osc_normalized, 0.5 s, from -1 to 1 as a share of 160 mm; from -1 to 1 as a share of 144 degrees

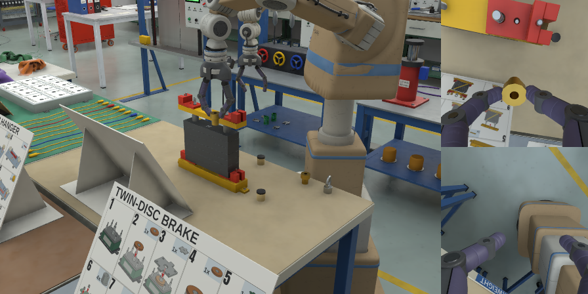R 303 -348 946, 0 0 -100, -100 0 0, 64, tips 0 -19 146, 0 62 147. L 404 291 1068, 1 1 -100, -88 48 -1, 22, tips 0 19 145, 0 -19 146. Base. Camera 324 1530 1510, 5 -91 -40, -100 -5 -1

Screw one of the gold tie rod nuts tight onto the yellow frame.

[-0.001, -0.006, -0.002, 0.000, 0.000, 0.000, -0.02, 0.000, 0.000, 0.000, 0.000, 0.000, 0.000, -0.152, -0.449, 0.236, 0.003, 0.001, -0.078, 0.89, 0.000, 0.000, 0.000, 0.000, 0.000, 0.000, 0.000, 0.000, 0.000]
